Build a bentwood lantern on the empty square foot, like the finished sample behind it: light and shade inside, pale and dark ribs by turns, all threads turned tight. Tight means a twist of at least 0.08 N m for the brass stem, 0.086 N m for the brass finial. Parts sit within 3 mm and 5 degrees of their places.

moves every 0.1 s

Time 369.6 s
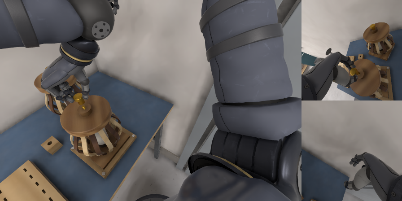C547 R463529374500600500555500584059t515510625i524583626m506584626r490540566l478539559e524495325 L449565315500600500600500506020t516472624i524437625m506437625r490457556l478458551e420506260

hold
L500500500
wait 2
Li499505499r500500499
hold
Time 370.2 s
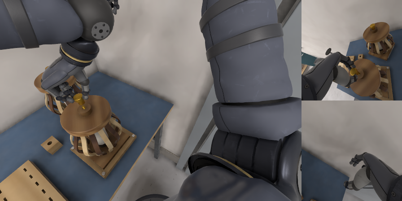C547 R463529374500600500555500584059t515510625i524583626m506584626r490540566l478539559e524495325 L449565315500600500600500506020t516472624i524437626m506437625r490457556l478458551e420506260

hold
L499506500
L497512499
L497512499
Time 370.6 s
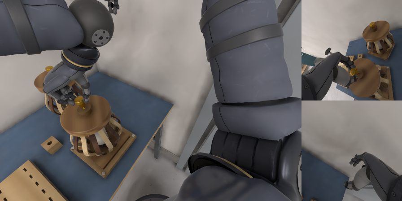C547 R463529374500600500555500584059t515510625i524583626m506584626r490540566l478539559e524495325 L448568315500600500600500506020t515472624i524437626m506437625r490457556l478458551e419507260

L499508499
L500504500
hold
L500503501
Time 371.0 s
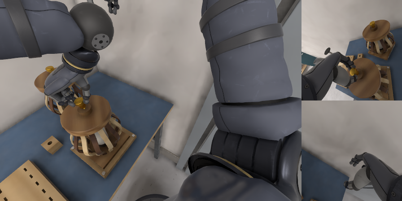C547 R463529374500600500555500584059t515510625i524583626m506584626r490540566l478539559e524495325 L448569315500600500600500506020t515473624i524437626m506438625r490457556l478458551e418508261

hold
hold
hold
hold
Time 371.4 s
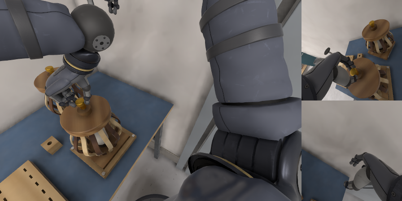C547 R463529374500600500555500584059t515510625i524583626m506584626r490540566l478539559e524495325 L448570315500600500600500506020t515473624i524438626m506438625r490457556l478458551e418508261

L499501499
hold
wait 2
L500501499500506500500t500486497i499506498m500505499
L500501499500512500500t501485496i499507497m500506498e491504497
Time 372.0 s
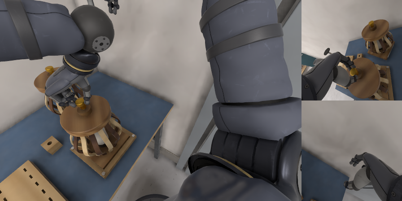C547 R463529374500600500555500584059t515510625i524583626m506584626r490540566l478539559e524495325 L448570315500600500600500505020t515473624i524438626m506438625r490457556l478458551e418508260

L499501499500516500500
L499501499500519500500t500485496e490496491
L500501499500526500500
L500501499500534500500
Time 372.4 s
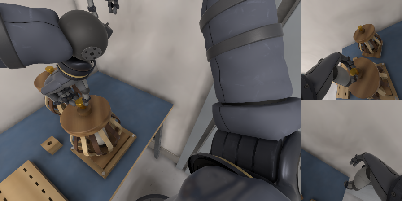C547 R463529374500600500555500584059t515510625i524583626m506584626r490540566l478539559e524495325 L448570315500600500596500473019t516473624i524438625m506439625r490457556l478458551e412508257

L499501499499543499500e469504478
L499501499499549499500
L500501499500551500500
L500501499500551500500e461520471
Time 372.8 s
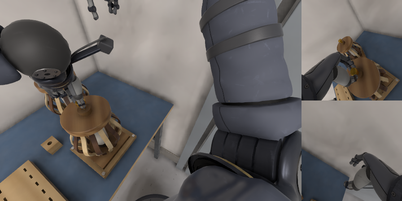C547 R463529374500600500555500584059t515510625i524583626m506584626r490540566l478539559e524495325 L448570315500600499564499423019t516472624i524437625m506439625r490457556l478458551e397512247

L500501498500552500500
L500501498500552500500
L499501498500550499500e474531481
L499501499500547499500
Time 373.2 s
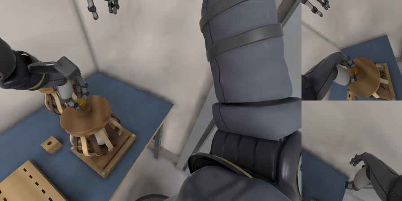C547 R463529374500600500555500584059t515510625i524583626m506584626r490540566l478539559e524495325 L449570315499600499484499401019t516471624i524436625m506438625r490457556l478458551e384523237

L500501499500546499500
L499501499500547499500e492543509
L499501499500548499500
L499501498500550500500
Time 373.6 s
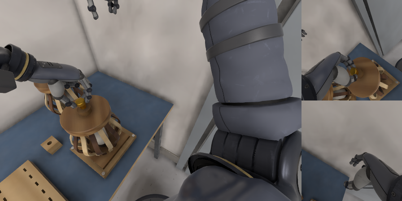C547 R463529374500600500555500584059t515510625i524583626m506584626r490540566l478539559e524495325 L449570315499600500424499434019t516471624i524436625m506437625r490457556l478458551e381539240

L499501498500551500500
L499501499499552500500
L499501499499552500500e526503534
L499501499499552500500
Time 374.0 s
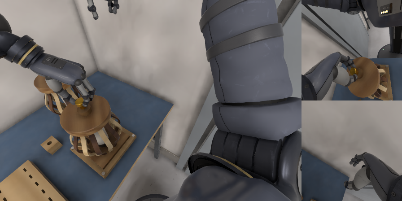C547 R463529374500600500555500584059t515510625i524583626m506584626r490540566l478539559e524495325 L449570315499600501400499505019t515471624i524436625m506437625r490457556l478458551e390545253

L499501498499552500500e533491532
L499501499499551501500e535478527
L499501499500548501500e534471522
L499501499500544501500e533466516
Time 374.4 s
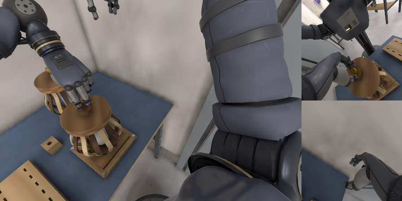C547 R463529374500600500555500584059t515510625i524583626m506584626r490540566l478539559e524495325 L449570315500600501425499566019t514471624i524437625m506437625r490457556l478458551e404537265

L499501499499541501500e536454508
L498501499499536501500e538451504
L498500499500530501500e535459501
L498500499500523501500e528472500
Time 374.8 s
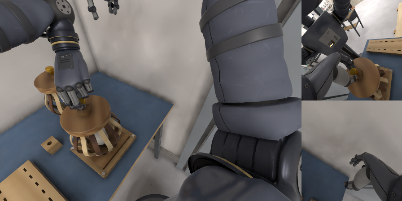C547 R463529374500600500555500584059t515510625i524583626m506584626r490540566l478539559e524495325 L448570315500600500479500598019t514472624i524438625m506438625r490457556l478458551e419519268

L498501499500516500500e519483500
L498501500500508500500t503486496i498507498
hold
hold
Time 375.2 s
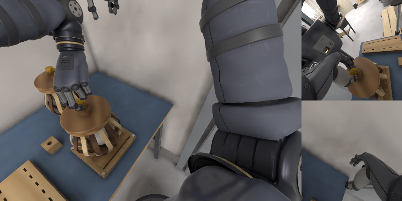C547 R463529374500600500555500584059t515510625i524583626m506584626r490540566l478539559e524495325 L448570315500600500494500600019t514472624i523438625m506438625r490457556l478458551e424515268

hold
Le502497499
Le506493498
Le509490498
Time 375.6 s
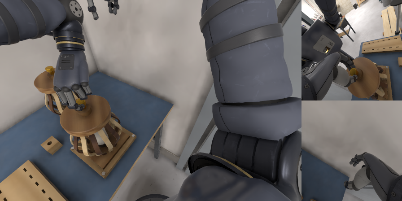C547 R463529374500600500555500584059t515510625i524583626m506584626r490540566l478539559e524495325 L448570315500600500494500600019t514472624i523438625m506438625r490457556l478458551e426513268

Lt502491498i499504499m500504499
Lt500498500i500501500m500501500
Lt500501500i500499500m500499500
Lt500502500i500497500m500497500e496504500
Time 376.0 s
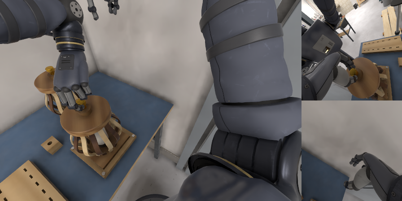C547 R463529374500600500555500584059t515510625i524583626m506584626r490540566l478539559e524495325 L448570315500600500494500600023t513474624i523437625m506436626r490457556l478458551e427512267

L500501500500499500500t501503500i500496500m500497500
L502500500500495500500t501505500i500494500m500492500r500501501l500501501e494505501
L503499500500490500500i500494500r500501502l500500503e491507501
L502500499500485500500t501502500r500502506l500501504e485511500
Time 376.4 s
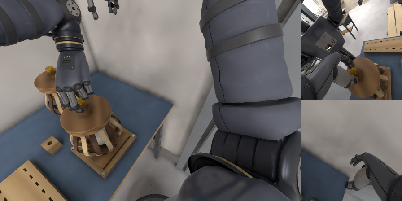C547 R463529374500600500555500584059t515510625i524583626m506584626r490540566l478539559e524495325 L449570315500600500483500599034t514479624i523430625m506429626r490458558l478459553e425514268

L501500499500479500500i501498500r500501504e478515498
L500500500500470500500r500501507l501502504e470519495
L499500500500461500500e463521490
L499501500501454500500i500499500r500501503l501501503e456521482
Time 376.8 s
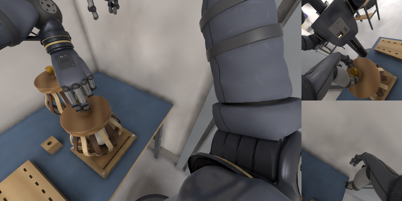C547 R463529374500600500555500584059t515510625i524583626m506584626r490540566l478539559e524495325 L449571315499600500438499579035t515479624i524429625m506428626r490460565l478461558e412522265

L499500499501449500500r500500501e453521475
L500499499500447499500r500500501l501500502e453523469
L500499499501447499500e458515465
L500499500501447499500
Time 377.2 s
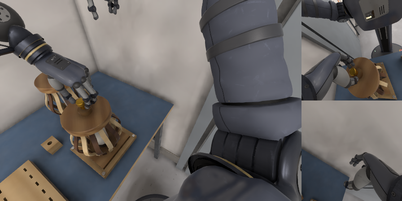C547 R463529374500600500555500584059t515510625i524583626m506584626r490540566l478539559e524495325 L449571315499600500402499521036t515479624i524428625m506428626r490460566l479461560e394530253

L501499500501447499500e475483459
L501500499501447500500
L501500499501448500500e495462463
L501500499501452499500
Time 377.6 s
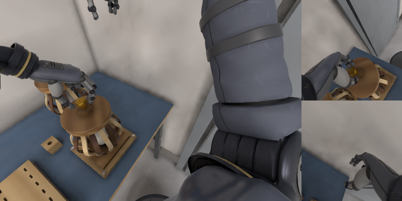C547 R463529374500600500555500584059t515510625i524583626m506584626r490540566l478539559e524495325 L449571315499600499417499445036t515479624i524428625m506428626r490460566l479461560e386519237

L500499500501455500500e521446475
L500500500501456500500
L502500500501457500500e555435487
L502500499500457500500
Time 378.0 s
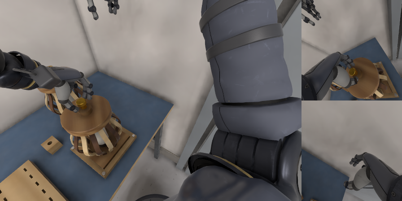C547 R463529374500600500555500584059t515510625i524583626m506584626r490540566l478539559e524495325 L450571315500600500476500403036t515479624i524428625m506428626r490460566l479461560e401494229

L500499499500456501500e586445496
L499499500500455501500e583462501
L499499500500452500500e558483509
L499500501500448500500e530499520
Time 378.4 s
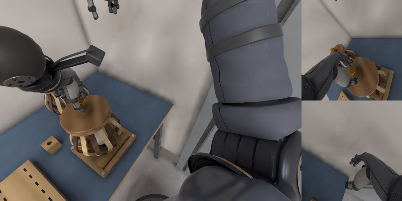C547 R463529374500600500555500584059t515510625i524583626m506584626r490540566l478539559e523495325 L449570314500600500545500410036t515479624i524428625m506428626r490460566l479461560e431478229

L498501501501446500500e512510530
L499501501500447500500e501518537
L501500501500447500500e495526542
L502500500499448500500e491532544
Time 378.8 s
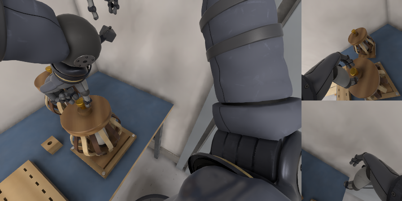C547 R463529374500600500555500584059t515510625i524583626m506584626r490540566l478539559e524495325 L449570315500600501595501470036t515479624i524428625m506428626r490460566l479461560e434485243

L502501499499456500500e489533539
L500501499499465500500e489530531
L499501499499474500500e491524522
L500501499499482499500e493518515
